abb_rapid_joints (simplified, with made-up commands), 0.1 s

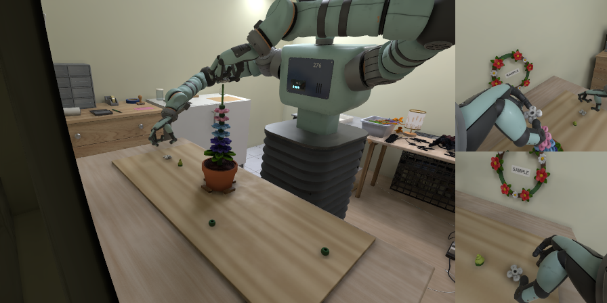R joints 45 67 -53 95 -123 36 -137, 554 -250 873, 2 50 -87, 100 -4 0, 27, tips 13 12 91, 13 66 91, 5 37 62. L joints 101 62 -76 111 95 -58 98, 508 30 1134, -7 -50 -86, -99 14 0, 15, tips 14 -20 91, 14 -56 92, 5 -38 53. Torso joints 260. Camera 901 557 1207, -58 -72 -37, -79 61 5
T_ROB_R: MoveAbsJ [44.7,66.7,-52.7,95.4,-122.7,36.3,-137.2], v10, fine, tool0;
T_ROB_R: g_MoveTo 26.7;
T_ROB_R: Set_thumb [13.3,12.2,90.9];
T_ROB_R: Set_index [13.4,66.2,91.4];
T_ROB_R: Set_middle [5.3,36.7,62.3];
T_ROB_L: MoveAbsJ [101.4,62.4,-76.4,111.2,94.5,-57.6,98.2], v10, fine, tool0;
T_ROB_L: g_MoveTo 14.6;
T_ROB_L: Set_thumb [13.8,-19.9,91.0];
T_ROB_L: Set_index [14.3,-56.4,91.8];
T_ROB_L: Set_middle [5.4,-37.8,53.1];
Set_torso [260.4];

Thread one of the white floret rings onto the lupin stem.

T_ROB_R: g_MoveTo 26.9;
T_ROB_R: Set_thumb [13.3,11.4,90.9];
T_ROB_R: Set_index [13.3,66.3,91.3];
T_ROB_R: Set_middle [5.3,36.7,62.4];
T_ROB_L: MoveAbsJ [100.7,62.2,-76.6,111.5,93.2,-57.1,98.6], v40, fine, tool0;
T_ROB_L: g_MoveTo 0.2;
T_ROB_L: Set_thumb [13.1,-22.0,89.7];
T_ROB_L: Set_index [15.2,-49.8,89.1];
T_ROB_L: Set_middle [5.4,-37.3,53.8];
